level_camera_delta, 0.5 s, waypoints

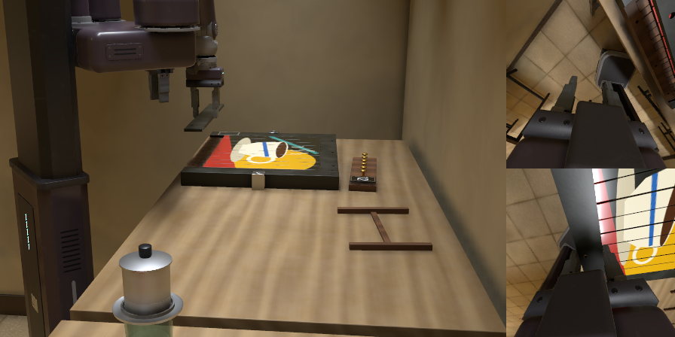R -128 318 1727, 1 100 0, 99 -1 -11, 44. L -274 297 1873, 0 100 0, 55 0 -83, 50. Base. Camera 456, 0 26 96, 100 0 0

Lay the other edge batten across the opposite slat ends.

R497569498497500501490 L500500500 B500500500
